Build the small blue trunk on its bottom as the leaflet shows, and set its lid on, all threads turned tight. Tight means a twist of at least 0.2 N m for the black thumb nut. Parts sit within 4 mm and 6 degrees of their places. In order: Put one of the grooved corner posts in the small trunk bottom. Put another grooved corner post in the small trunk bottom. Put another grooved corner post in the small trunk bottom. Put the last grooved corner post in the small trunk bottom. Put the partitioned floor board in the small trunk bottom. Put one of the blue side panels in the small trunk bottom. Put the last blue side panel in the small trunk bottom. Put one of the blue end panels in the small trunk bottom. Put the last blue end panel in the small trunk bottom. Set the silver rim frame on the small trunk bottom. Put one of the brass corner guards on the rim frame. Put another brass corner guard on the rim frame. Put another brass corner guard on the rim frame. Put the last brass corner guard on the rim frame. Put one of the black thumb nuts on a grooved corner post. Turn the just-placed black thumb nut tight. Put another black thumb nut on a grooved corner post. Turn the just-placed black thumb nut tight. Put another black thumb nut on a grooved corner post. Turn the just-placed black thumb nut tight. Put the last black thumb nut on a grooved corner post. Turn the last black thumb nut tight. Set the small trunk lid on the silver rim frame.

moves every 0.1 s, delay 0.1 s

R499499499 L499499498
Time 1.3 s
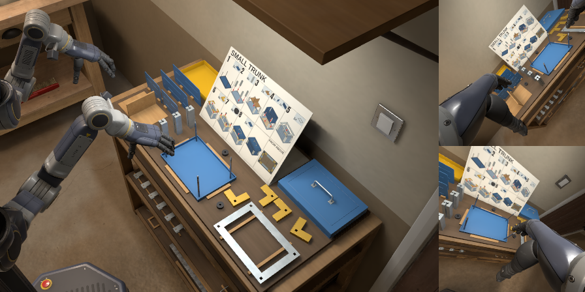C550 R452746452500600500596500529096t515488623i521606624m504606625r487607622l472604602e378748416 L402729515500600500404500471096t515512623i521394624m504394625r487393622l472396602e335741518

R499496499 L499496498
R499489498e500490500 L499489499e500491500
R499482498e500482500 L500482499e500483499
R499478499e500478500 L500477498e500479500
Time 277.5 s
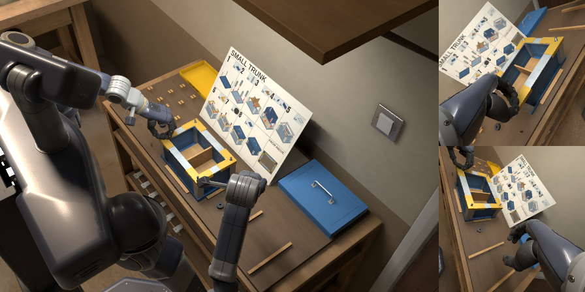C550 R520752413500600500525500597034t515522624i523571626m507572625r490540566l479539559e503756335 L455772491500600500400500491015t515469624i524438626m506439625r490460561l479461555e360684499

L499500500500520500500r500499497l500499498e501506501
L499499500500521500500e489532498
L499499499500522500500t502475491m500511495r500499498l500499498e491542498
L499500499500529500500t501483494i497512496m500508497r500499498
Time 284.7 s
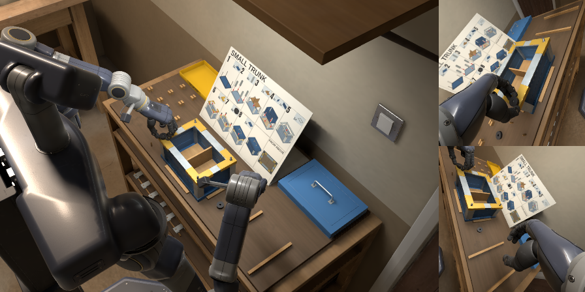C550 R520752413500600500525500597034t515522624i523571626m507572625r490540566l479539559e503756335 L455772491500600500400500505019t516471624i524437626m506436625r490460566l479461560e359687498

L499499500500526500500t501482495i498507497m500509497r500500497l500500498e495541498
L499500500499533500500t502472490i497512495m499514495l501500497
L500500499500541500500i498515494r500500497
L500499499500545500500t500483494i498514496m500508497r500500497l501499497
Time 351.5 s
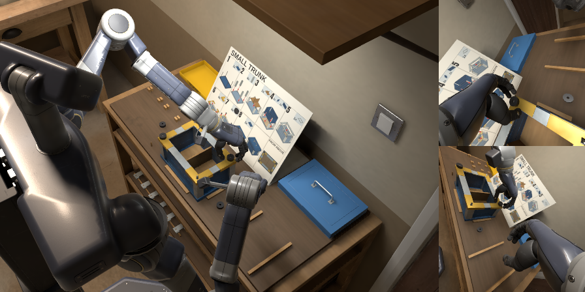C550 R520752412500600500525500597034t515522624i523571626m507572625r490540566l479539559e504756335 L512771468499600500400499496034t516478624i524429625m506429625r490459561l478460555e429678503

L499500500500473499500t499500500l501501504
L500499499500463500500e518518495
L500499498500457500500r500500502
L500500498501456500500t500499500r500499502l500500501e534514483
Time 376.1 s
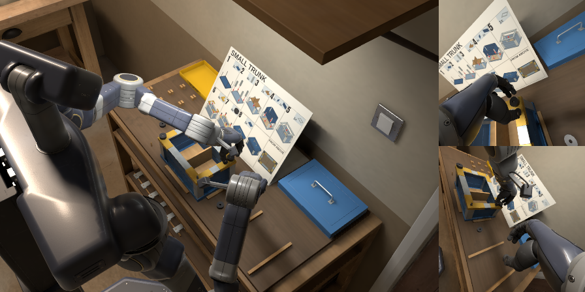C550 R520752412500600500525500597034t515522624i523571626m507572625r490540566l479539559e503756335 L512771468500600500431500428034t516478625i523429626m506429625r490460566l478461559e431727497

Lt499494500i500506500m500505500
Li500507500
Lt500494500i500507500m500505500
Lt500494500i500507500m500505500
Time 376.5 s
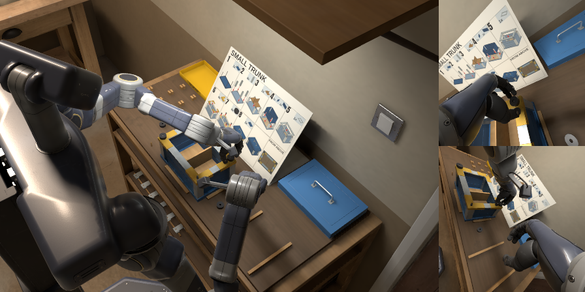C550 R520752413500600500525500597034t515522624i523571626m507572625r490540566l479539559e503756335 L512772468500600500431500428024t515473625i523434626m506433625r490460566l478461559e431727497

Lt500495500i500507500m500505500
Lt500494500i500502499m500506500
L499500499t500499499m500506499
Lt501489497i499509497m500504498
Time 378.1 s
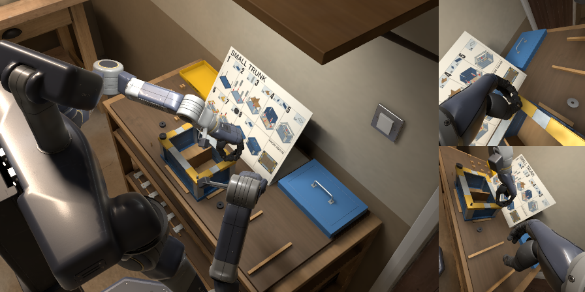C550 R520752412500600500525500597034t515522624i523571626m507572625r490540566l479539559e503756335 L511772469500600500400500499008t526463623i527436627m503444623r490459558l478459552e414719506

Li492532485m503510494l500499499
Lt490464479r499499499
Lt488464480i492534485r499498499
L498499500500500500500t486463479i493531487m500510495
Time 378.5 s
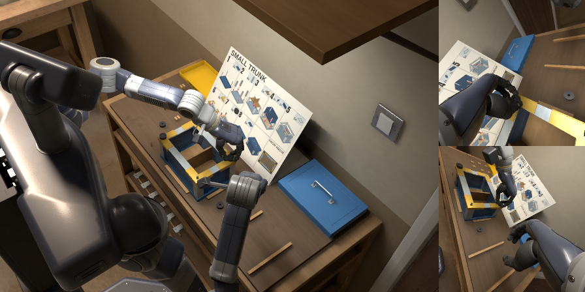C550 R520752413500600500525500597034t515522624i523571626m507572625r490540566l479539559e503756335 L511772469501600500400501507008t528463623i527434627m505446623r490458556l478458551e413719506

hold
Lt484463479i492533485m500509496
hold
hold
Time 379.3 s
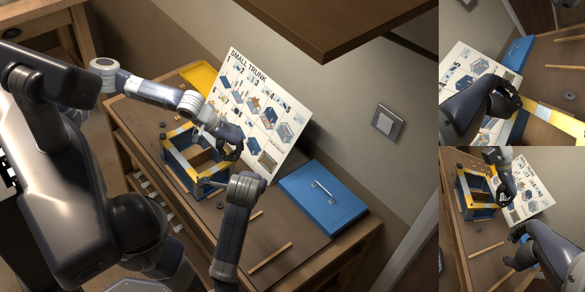C550 R520752413500600500525500597034t515522624i523571626m507572625r490540566l479539559e503756335 L511772469502600500400502506008t527463623i526434627m505446623r490457556l478458551e413719506

Lt490470485i494526490m500507496
L498499501500500501500t494490497i498509498m500503499
L497499501500500502500t500501500i500499500m500499500
Lt500502500i500498500m500498500
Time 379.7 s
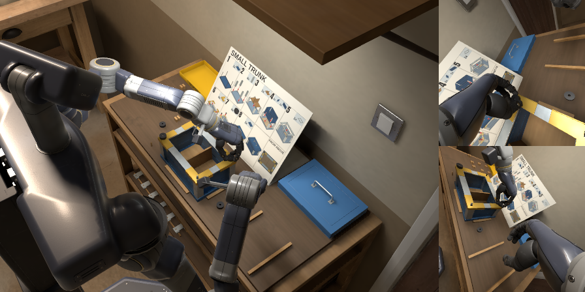C550 R520752412500600500525500597034t515522624i523571626m507572625r490540566l479539559e503756335 L511772469501600501400501506009t527464623i526433627m504445623r490457556l478458551e414719506

Lt500503500i500497500m500497500
Lt499504500i499497500m500497500
Lt493513501i499493498m501486501r500502504l501502503
Lt491519501i498487497m501477501l500501503
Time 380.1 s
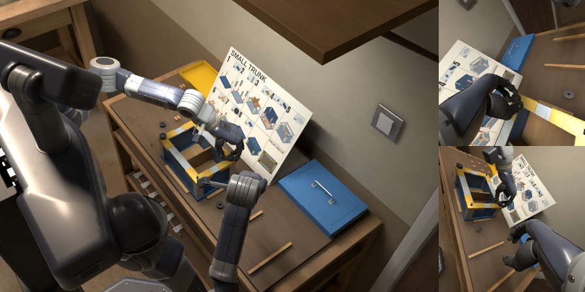C550 R520752413500600500525500597034t515522624i523571626m507572625r490540566l479539559e503756335 L511772470500600500400500506018t527467624i526429628m504441624r490457556l478458551e413719506

Lt491516500i498490497m502482501r500502507l501502506
Lt494510500i498495499r500500504l500501503
Lt496504500i499501500r500500503l500500502
Li500502501r500500502l500500502
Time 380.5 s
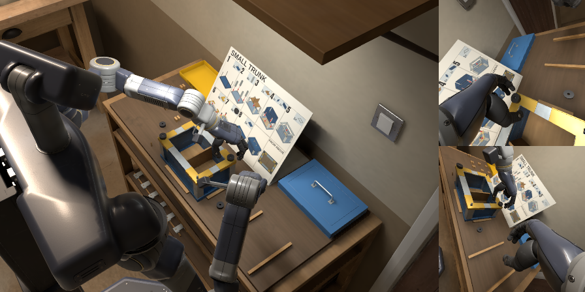C550 R520752413500600500525500597034t515522624i523571626m507572625r490540566l479539559e503756335 L511772470500600500400500506050t517485624i524418625m506421625r490459562l478460556e413719506

Lr500500502
Lr500500502
L499499500r500500502l501500501
Ll501500501
Lr500501501
hold
L499498499
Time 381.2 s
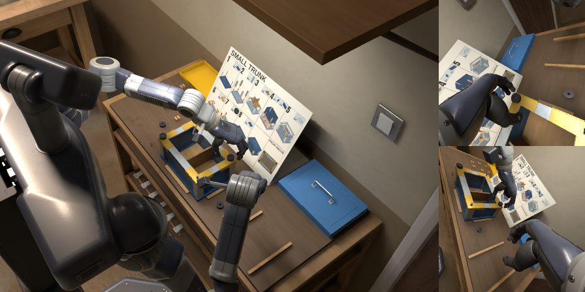C550 R520752413500600500525500597034t515522624i523571626m507572625r490540566l479539559e503756335 L511772470500600500400500506050t516486624i524420626m506421625r490460566l479460559e413718506

hold
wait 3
L500499500
L500499499500499500500
L501500496500493501500
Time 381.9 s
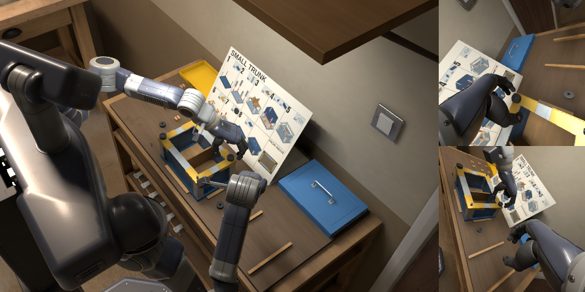C550 R520752413500600500525500597034t515522624i523571626m507572625r490540566l479539559e503756335 L511771470500600500400500506050t516486624i524420626m506421625r490460566l479460559e414718506

L503501493500486500500
L503500494500478500500
L500499497500472500500e516508493
L499499499500473500500
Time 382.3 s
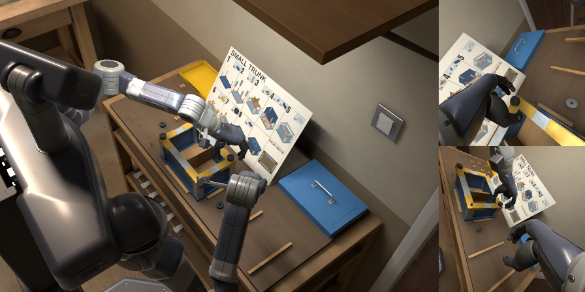C550 R520752413500600500525500597034t515522624i523571626m507572625r490540566l479539559e503756335 L512771468499600500401499486050t516486624i524420626m506421625r490460566l479460559e417721504

L499500499501479500500
L499500499501489500500
hold
hold
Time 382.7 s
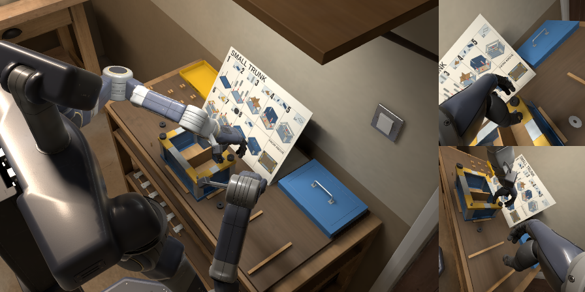C550 R520752412500600500525500597034t515522624i523571626m507572625r490540566l479539559e503756335 L512771468500600500410500456050t516486624i524420626m506421625r490460566l479460559e423724501

L499500500500500500500
Lt499496500i500504500m500503501
L500500499500500499500t499495500i500505500m500504501
Li500505500m500505500
Lt500495500i500506500m500505500
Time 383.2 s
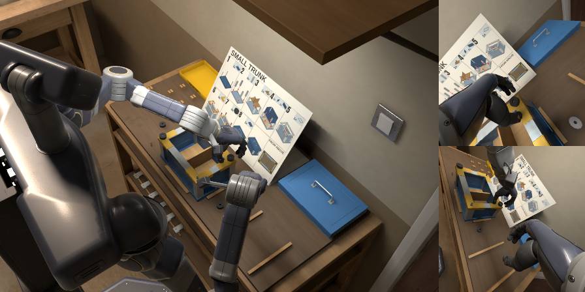C550 R520752413500600500525500597034t515522624i523571626m507572625r490540566l479539559e503756335 L512772468500600500410500456044t515483624i524424626m506424626r490460566l479460559e423724501

Lt500496500i500506500m500506500
Lt500496500i500506500m500505500
Lt500496500i500506500m500505500
Lt500496500i500506500m500505500
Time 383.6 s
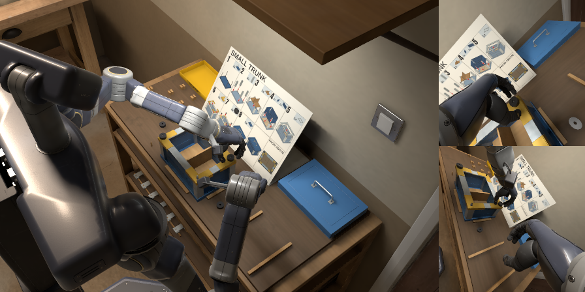C550 R520752413500600500525500597034t515522624i523571626m507572625r490540566l479539559e503756335 L512772468500600500410500456034t515479624i524430626m506430626r490460566l479460559e423724501

Lt500495500i500506500m500505500
Lt500495500i500506500m500505500
Lt500495500i500506500m500505500
Lt500495500i500501500m500506500
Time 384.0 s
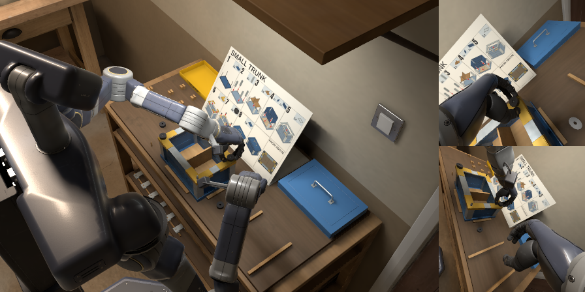C550 R520752413500600500525500597034t515522624i523571626m507572625r490540566l479539559e503756335 L512772468500600500410501456022t515473625i524437626m506435626r490460566l479460559e423724501

Lt500495500m500500499
Lt500494498i499506498m500504498
Lt502483494i498512496m500509495r500500498l500500498
Lt502478492i497515495m499513495r500500497
L498499500500501500500l501500497
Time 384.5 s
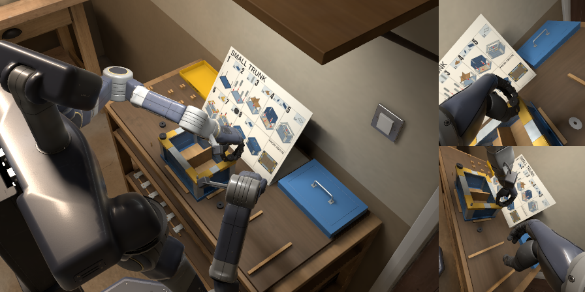C550 R520752413500600500525500597034t515522624i523571626m507572625r490540566l479539559e503756335 L512772468500600500410500456016t515469624i524439626m507437625r490460565l479460558e423724501

L498499500500507500500t502478492m499512495r500500497
L498499501500516500500t502476491i497515495m500512495r500500497l501499498
L498499502500526500500t503473489i497516494m500513494l500500498e484488509
L498499502500533500500t501471488i497518493m500514493r500500497l500500498
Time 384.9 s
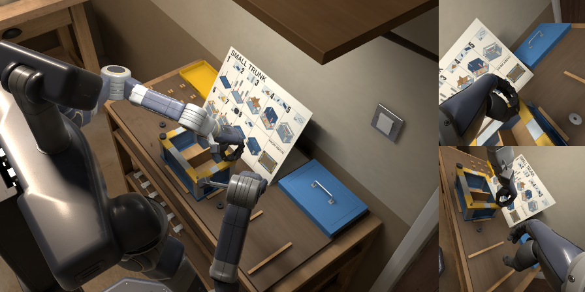C550 R520752412500600500525500597034t515522624i523571626m507572625r490540566l479539559e503756335 L512772468500600500404500472015t517469624i524439626m506439625r490460561l479460555e418721504

L498499503500536500500t499470487i497519492l500500498
L499499503500536500500t496471488i497520492m500513494r500499497l500499498
L500499503500531500500t493472488l500499498
L500498503499524499500t490472488m500511495r500499498
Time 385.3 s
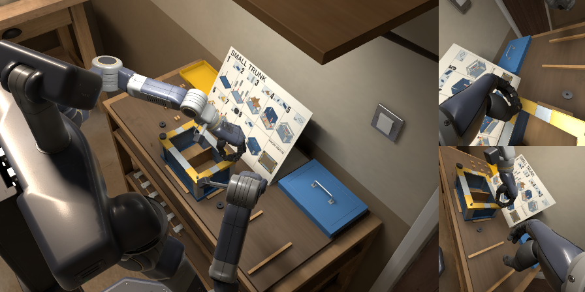C550 R520752412500600500525500597034t515522624i523571626m507572625r490540566l479539559e503756335 L512772468500600500403500524013t524467624i524438626m506441624r490460558l478459553e415717506

L499498503500514499500
Lt486472487m500508496r500499499l500499499
hold
Lt484472487r500499499
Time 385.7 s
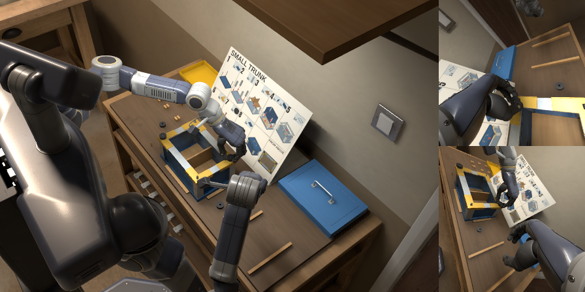C550 R520752412500600500525500597034t515522624i523571626m507572625r490540566l479539559e503756335 L512772468500600500408500539011t526467623i524438626m506443624r490459557l478458551e415717506

L499499500500500500500t483473487r500499499
hold
Lt483473487i496518493m500511495r499499499
hold
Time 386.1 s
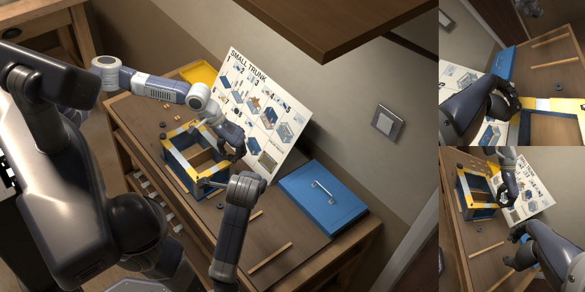C550 R520752412500600500525500597034t515522624i523571626m507572625r490540566l479539559e503756335 L512772468500600499408501539011t523467623i525440626m505440624r490458556l478458551e415717506

Lt489476490i497514494m500510495r500499500
L500499505t494490497i499506498m501505498
L500498506501501500500t501500500i500499500m501500500r501500500
Lt500502500i500498500m500498500
Lt498503500i500498500m500497500r500501500
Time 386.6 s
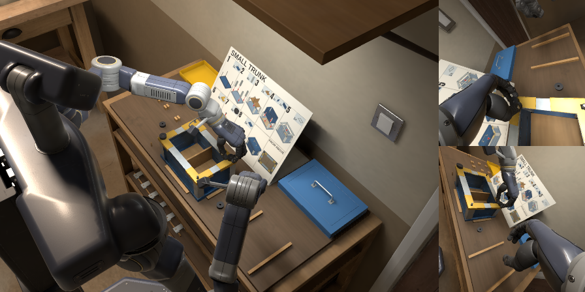C550 R520752412500600500525500597034t515522624i523571626m507572625r490540566l479539559e503756335 L512772468500600499408500540014t526468624i525438626m506439625r490457556l478458551e416717506

L499499504t497504500i499498500m500496500
L499499503t494509500i500491499m500491500r500501504l500501503
Lt493509500i499492498m501492500r500501504
Lt494505500i498493498r500502507l501502506
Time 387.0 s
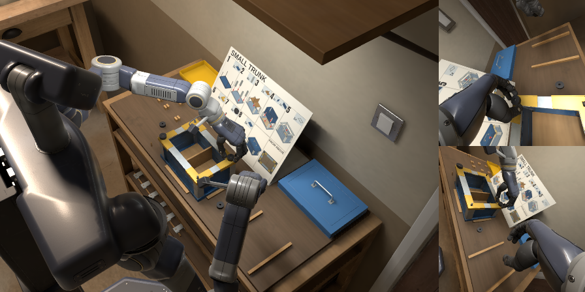C550 R520752413500600500525500597034t515522624i523571626m507572625r490540566l479539559e503756335 L512772470500600500408500540027t521474624i525431626m505433625r491458558l478459552e415717506

Lt496502501i498498500l500501503
Lt498500501i499501501r500501504l500500503
Lm500500501l500500502
L499499499i500502500r500500502l501501503
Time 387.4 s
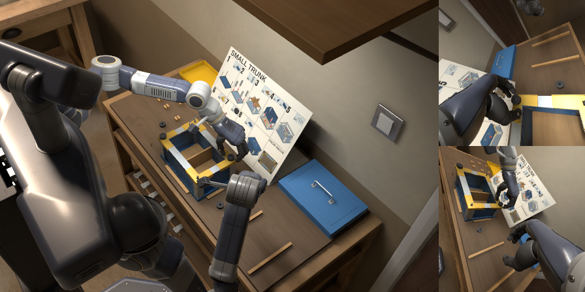C550 R520752413500600500525500597034t515522624i523571626m507572625r490540566l479539559e503756335 L512772470500600500408500540035t516478625i523427625m506429625r491460564l478460557e415717506

L499499497500493500500t499500500
L498499494500483500500
L497499494500472500500e498514496
L498500497500464500500e502534487
